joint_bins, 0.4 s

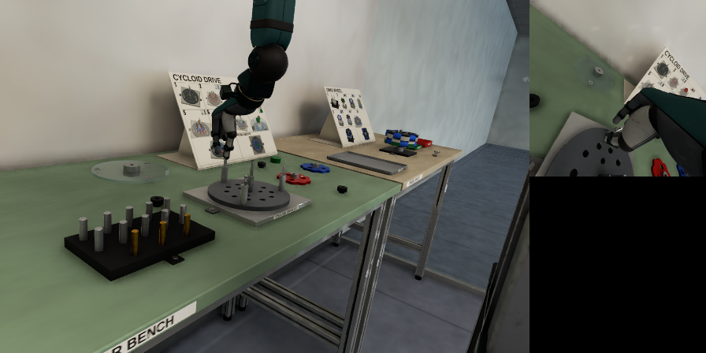R joints 19 74 108 -41 0, 521 -143 113, 3 -1 -100, 95 -32 3, 11, tips 15 28 125, 15 65 125, 6 43 73. Torso joints 980. Base. Camera -18 490 297, 53 -81 -27, -81 -57 12

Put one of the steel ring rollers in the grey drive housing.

92 126 148 111 128 36 128 128 128 128 128 128 128 128 128 128 128 128 128
